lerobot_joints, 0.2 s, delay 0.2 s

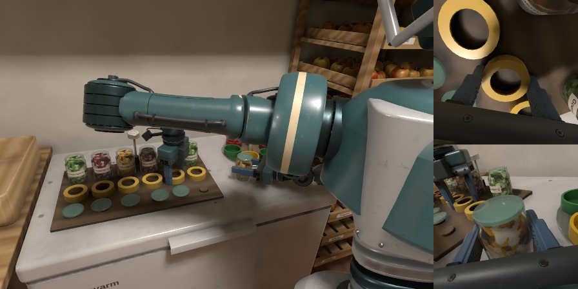R joints 59 -16 -108 65 -98 -14 -16, 337 361 48, 8 99 -11, 100 -8 0, 57. L joints 78 113 -101 112 86 -67 84, 230 545 26, 1 0 -100, 100 -9 1, 59. Torso joints 406. Base. Camera -413 219 506, 85 25 -45, 31 -95 5
{"right_j1.pos": 59.5, "right_j2.pos": -15.9, "right_j3.pos": -107.9, "right_j4.pos": 64.7, "right_j5.pos": -97.7, "right_j6.pos": -13.6, "right_j7.pos": -15.7, "right_grip.pos": 52, "left_j1.pos": 77.8, "left_j2.pos": 112.6, "left_j3.pos": -100.7, "left_j4.pos": 111.7, "left_j5.pos": 86.3, "left_j6.pos": -67.4, "left_j7.pos": 83.9, "left_grip.pos": 54, "t1.pos": 405.6, "forward.pos": 0.0, "left.pos": 0.0, "turn_left.pos": 0.0}

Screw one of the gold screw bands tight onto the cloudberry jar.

{"right_j1.pos": 59.5, "right_j2.pos": -15.8, "right_j3.pos": -107.7, "right_j4.pos": 64.9, "right_j5.pos": -97.5, "right_j6.pos": -13.5, "right_j7.pos": -15.9, "right_grip.pos": 43, "left_j1.pos": 80.9, "left_j2.pos": 114.2, "left_j3.pos": -91.9, "left_j4.pos": 116.7, "left_j5.pos": 88.8, "left_j6.pos": -78.6, "left_j7.pos": 91.0, "left_grip.pos": 45, "t1.pos": 404.5, "forward.pos": -0.2, "left.pos": 0.0, "turn_left.pos": 0.0}
